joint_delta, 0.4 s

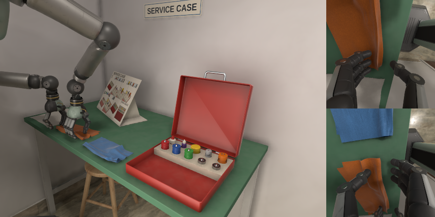R joints 63 22 -118 97 -55 -27 -20, 338 -96 36, -4 0 -100, -100 -4 4, 46, tips 0 -32 145, 23 32 147, 0 32 147, -23 32 147. L joints -14 10 -27 104 -24 -86 55, 313 88 33, 1 1 -100, -100 -4 -1, 44, tips 0 31 145, 23 -30 147, 0 -30 146, -23 -30 147. Torso joints 923. Base. Camera -116 -1008 481, 74 60 -31, 64 -77 2

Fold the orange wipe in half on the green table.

R523465531391442652450501t500500500i500499500m500500500 L494489513519495478490501t500500500i500500500m500500500r500500500 B500500500
